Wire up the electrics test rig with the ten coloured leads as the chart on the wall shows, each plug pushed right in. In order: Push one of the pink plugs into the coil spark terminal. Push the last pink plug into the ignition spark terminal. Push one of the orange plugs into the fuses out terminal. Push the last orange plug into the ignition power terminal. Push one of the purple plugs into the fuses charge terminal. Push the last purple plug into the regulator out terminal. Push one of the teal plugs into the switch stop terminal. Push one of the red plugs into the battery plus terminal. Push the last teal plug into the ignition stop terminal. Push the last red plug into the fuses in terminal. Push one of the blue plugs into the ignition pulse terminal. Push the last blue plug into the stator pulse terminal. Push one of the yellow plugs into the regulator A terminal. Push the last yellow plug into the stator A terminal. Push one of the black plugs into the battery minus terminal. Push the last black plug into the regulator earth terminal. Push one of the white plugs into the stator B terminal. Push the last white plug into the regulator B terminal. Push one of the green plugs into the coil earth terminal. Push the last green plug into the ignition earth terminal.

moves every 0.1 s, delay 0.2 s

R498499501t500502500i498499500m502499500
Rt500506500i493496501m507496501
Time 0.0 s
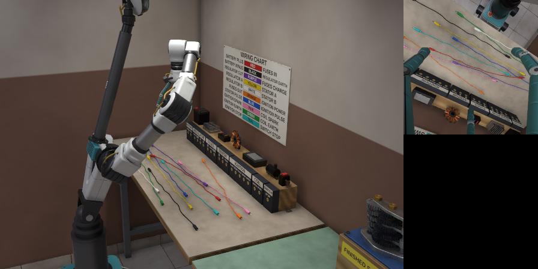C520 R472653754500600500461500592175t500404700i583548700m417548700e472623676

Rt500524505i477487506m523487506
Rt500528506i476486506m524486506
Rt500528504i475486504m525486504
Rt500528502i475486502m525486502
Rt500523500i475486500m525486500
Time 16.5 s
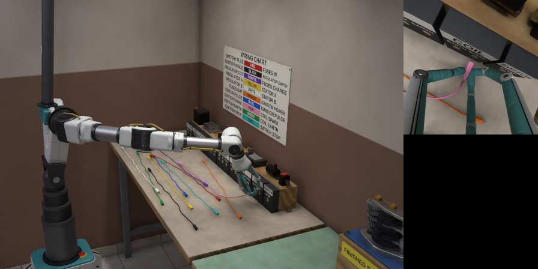C520 R554730707534593512534500406004t500482698i505501700m498502699e440657686

R499503501503500492500t500524491i465481479m532481481
R496502499t500527490i463479477m537479478
R496500499502500494500t500529489i461479475m538479476
hold
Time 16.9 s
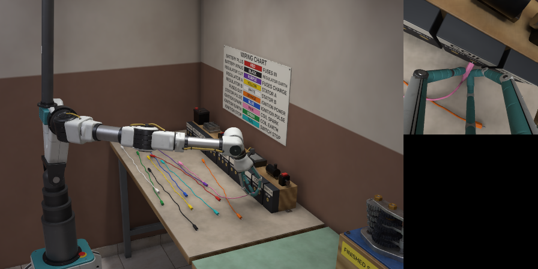C520 R556731708536592513533500406004t500482698i504501700m497501699e440658687

Rt500528489
hold
hold
Rt500492501i504503500m495503501
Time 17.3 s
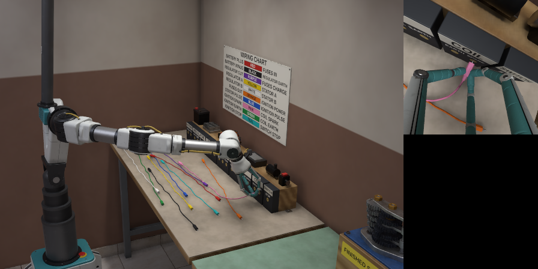C520 R556731708540590514534500406003t500483698i504501700m497502699e438658681

Rt500488501
Rt500489500
Rm498501500
Rt500503500
Rt500506501
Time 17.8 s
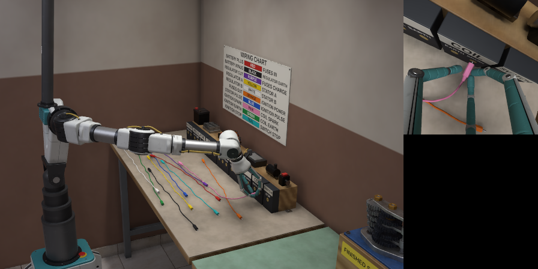C520 R556731708541590514534500406016t500472698i507504700m493504700e438658681

hold
Rt500501501
Rt500498500
Rt500498500
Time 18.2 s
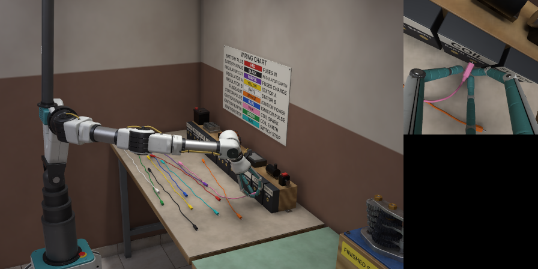C520 R556731708541590514534500406014t500476699i508504700m493505699e438658681

Rt500498500
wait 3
R494498501498507506500t500504501i495497500m504497500
R491498502495514511500
R489497503493519516500t500505500i495498500m504497500
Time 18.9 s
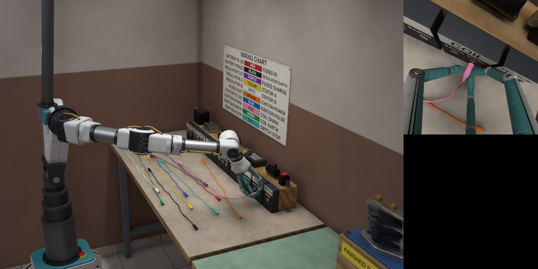C520 R556731708541590514534500406016t500474699i508504700m493505699e438658681

R489497504493520516500t500506500i497499499
R490497502495515512500t500506500
R492497502t500501500i495498498m503499499
Rt500505497i487493494m510495495
